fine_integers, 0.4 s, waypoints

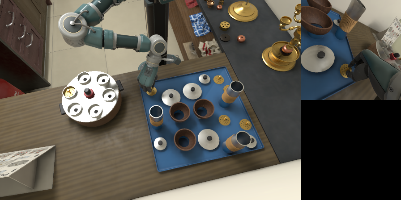R 415 -249 34, 0 0 -100, 63 -77 0, 3, tips 15 32 125, 16 57 126, 6 43 74, -10 40 66, -21 39 59. Base. Camera 825 -373 811, -41 12 -90, 37 93 -5
41461,-24876,3426,-29575,-10567,12,284,1487,3238,12468,1594,5713,12625,580,4332,7378,-969,4003,6555,-2146,3930,5947,0,0,0

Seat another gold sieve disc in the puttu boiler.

41468,-25649,7893,-29574,-10573,7,9,1698,4973,11911,1898,4154,11931,606,4350,6972,-967,4003,6133,-2037,4033,5531,9,-12,-2
